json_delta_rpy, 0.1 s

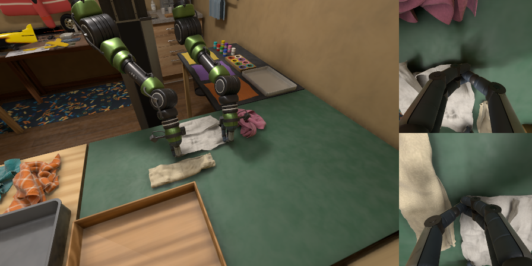R 601 56 23, -5 0 -100, -100 -3 5, 0, tips 0 -6 145, 12 1 147, -12 1 147. L 604 283 24, -5 0 -100, 99 -15 -5, 0, tips 0 1 143, 12 0 145, -12 1 146. Base. Camera 1090 9 600, -68 21 -70, 33 94 -4

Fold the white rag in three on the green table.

{"right": {"position": {"x": -1.0, "y": -0.3, "z": 3.2}, "rotation": {"roll": 0.0, "pitch": -0.8, "yaw": 0.0}}, "left": {"position": {"x": -0.8, "y": -0.2, "z": 3.8}, "rotation": {"roll": 0.0, "pitch": -0.7, "yaw": 0.0}}}
